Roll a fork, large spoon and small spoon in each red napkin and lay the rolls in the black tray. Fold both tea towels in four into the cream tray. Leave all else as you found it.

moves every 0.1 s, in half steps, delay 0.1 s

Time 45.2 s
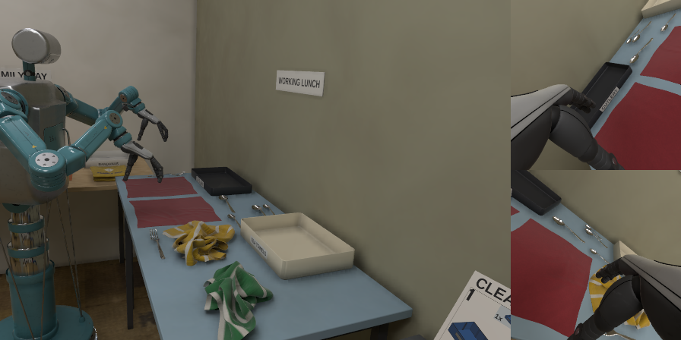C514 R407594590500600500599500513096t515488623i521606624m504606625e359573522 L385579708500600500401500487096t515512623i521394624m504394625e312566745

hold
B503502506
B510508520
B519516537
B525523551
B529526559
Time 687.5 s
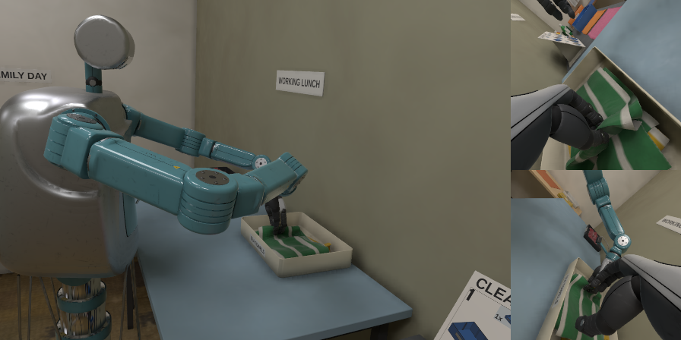C514 R519591507507596527481475595055t515512624i521582625m504582625e485551412 L526624558510599505455500589000t514464625i521448626m504449627e447561601

hold
hold
hold
hold
hold
L500496500
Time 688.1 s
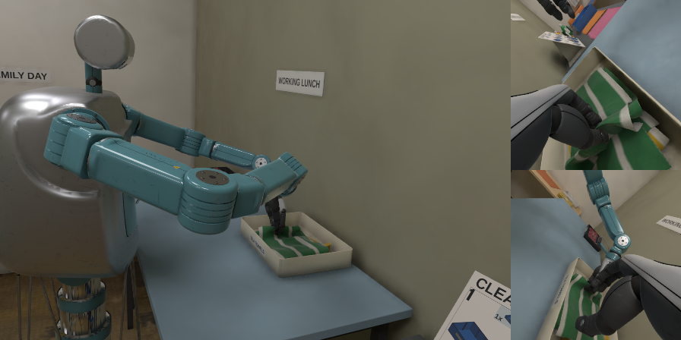C514 R519591507507596527481475595055t515512624i521582625m504582625e485551412 L526624558510599505455500589000t515463625i520448626m508449627e447561601

L500490500
L500484500
L500482502
L500480502
L500480500
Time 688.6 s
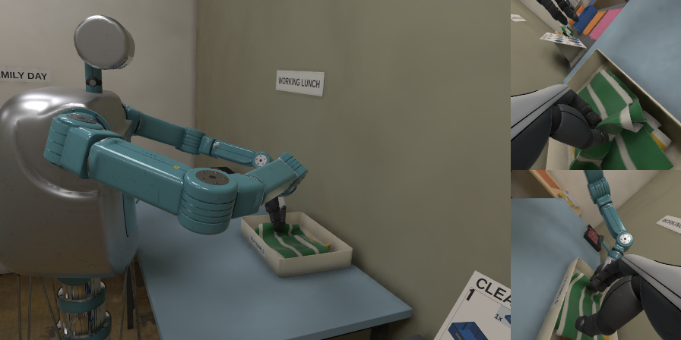C514 R519591507507596527481475595055t515512624i521582625m504582625e485551412 L526620558510599505455500589000t515463625i520448626m508449627e447560602

L500482500
L500488500
L500494500
hold
hold
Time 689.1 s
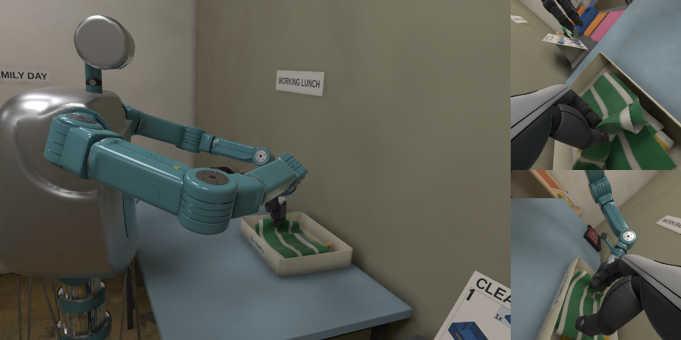C514 R519591507507596527481475595055t515512624i521582625m504582625e485551412 L526617558510599505455500589000t515463625i520448626m508449627e447559603

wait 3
L500500500503500503500
L500502500507500504500e509486496
L500502500511500505500
L500502500517500506500
L498504500521500509500
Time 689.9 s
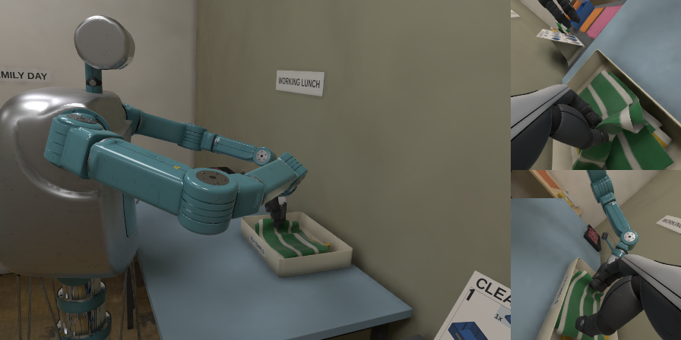C514 R519591507507596527481475595055t515512624i521582625m504582625e485551412 L526617558507599511455493589000t515463625i520448626m508449627e448557602

L500504500525500509500
L500504500526500512500
L500504502528500512500
L500506502528500510500
L500506502526500510500
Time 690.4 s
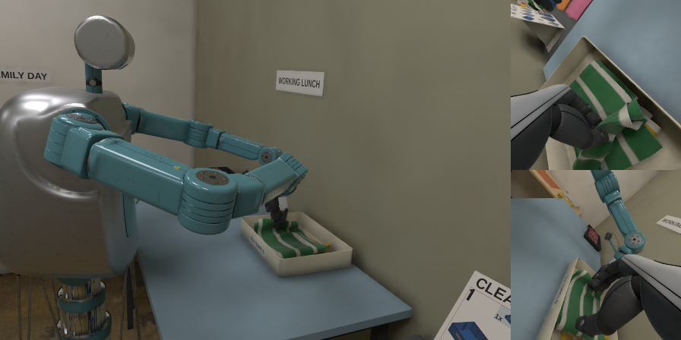C514 R519591507507596527481475595055t515512624i521582625m504582625e485551412 L525618560498594533457469585000t515464625i520448626m508449627e454552595

L500504500523500509500
L500504500519500508500
L500504500513500505500
L500502502509500504500
L500500502505500503500
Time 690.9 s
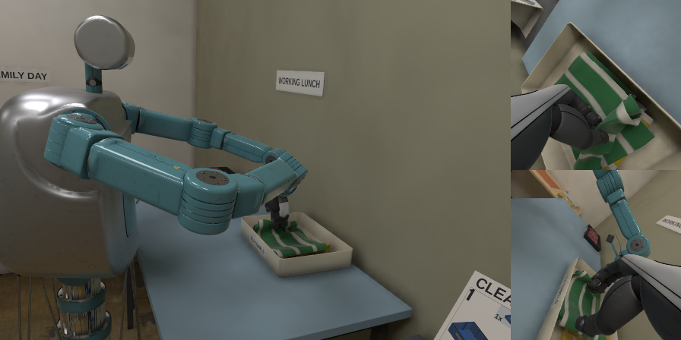C514 R519591507507596527481475595055t515512624i521582625m504582625e485551412 L525619561491587549460452578000t515464625i520448626m508449627e459550586

hold
hold
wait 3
L500504500
L500508500
L500512500
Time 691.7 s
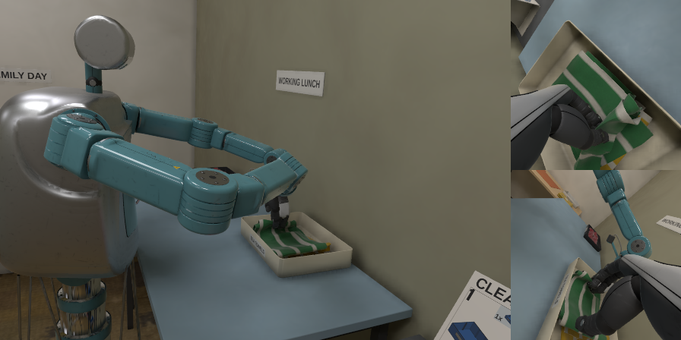C514 R519591507507596527481475595055t515512624i521582625m504582625e485551412 L525620561490586550460451577000t515464625i520448626m508449627e459550585

L500516500
L500518500
L500518498498500498500
L500514498497500497500
L501510496493500496500
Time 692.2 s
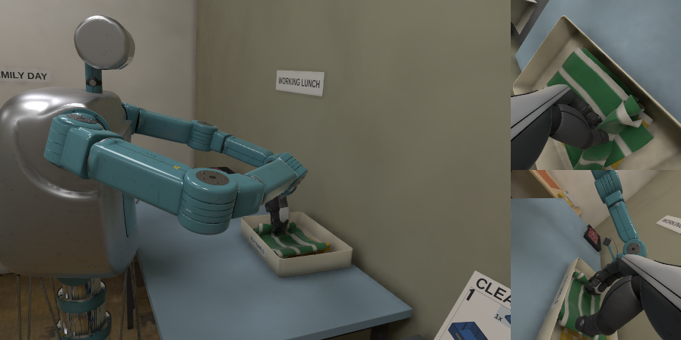C514 R519591507507596527481475595055t515512624i521582625m504582625e485551412 L525624560491587549460452578000t515464625i520448626m508449627e459553584

L503506495491500496500
L504506493492500498500
L502504490494500499500
L502504490494500499500
L501502494495500497500
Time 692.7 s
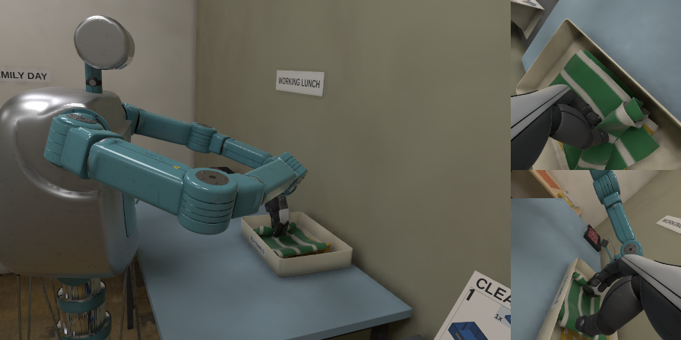C514 R519591507507596527481475595055t515512624i521582625m504582625e485551412 L526625559493589544459457581000t515464625i520448626m508449627e458554585

L501502496
L500502498498500500500
hold
hold
hold
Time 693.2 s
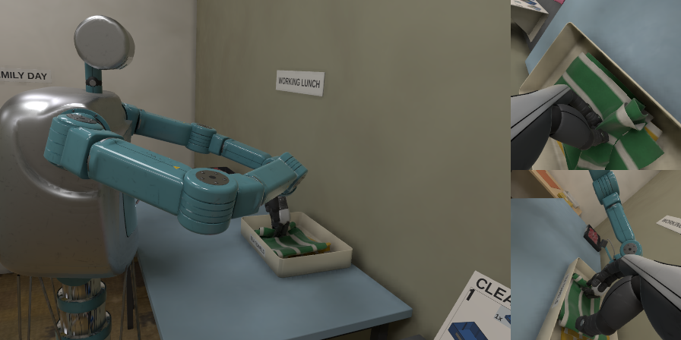C514 R519591507507596527481475595055t515512624i521582625m504582625e485551412 L526626557494591542459460582000t515464625i520448626m508449627e458555586

L500500500496500499500
L502500502493500496500
L500502502487500495500
L499502504483500494500e488504526
L499502504479500493500
L499504504475500492500
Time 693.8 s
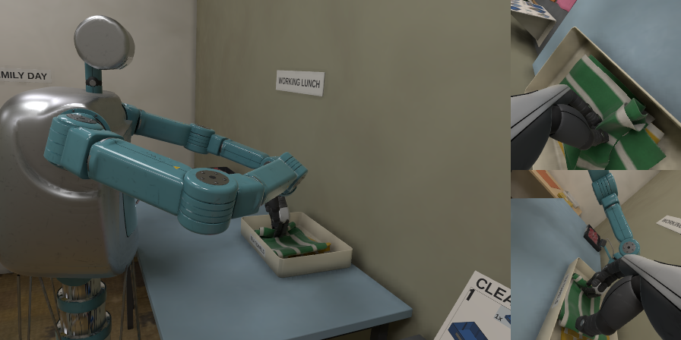C514 R519591507507596527481475595055t515512624i521582625m504582625e485551412 L526626557497594534457468585000t515464625i520448626m508449627e456556589

L497506503471500492500
L499504504471500492500
L499504504475500492500
L499506504479500493500
L500508502484500497500
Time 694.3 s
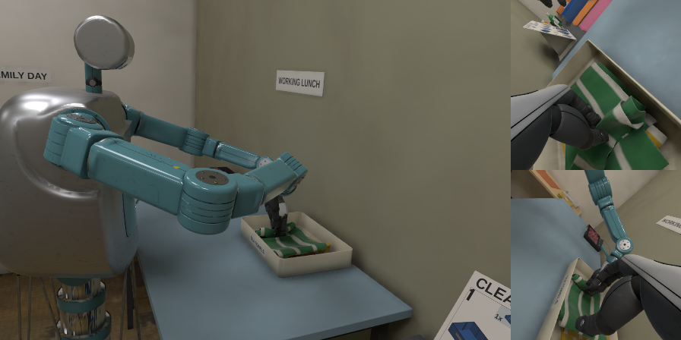C514 R519591507507596527481475595055t515512624i521582625m504582625e485551412 L526626558504599511456492589000t515464625i520447626m508449627e450560597

L500508502488500497500
hold
hold
hold
L498506500
L498506502t503479491i500513494m496507495
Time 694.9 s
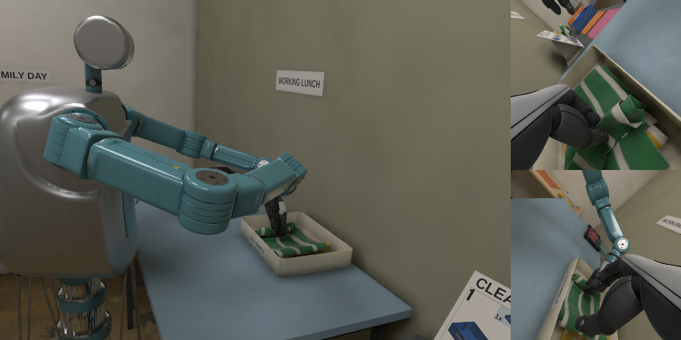C514 R519591507507596527481475595055t515512624i521582625m504582625e485551412 L526626558507600503456500590000t515463625i520447626m508449627e448563598

L497506503t501495497i501498498m497496498
L497506503t501507499i501489499m498488499
L497504503t501510500i501488499m499486499
L497502503t500512501i501489500m499488500
L499500504t500506500m499495500
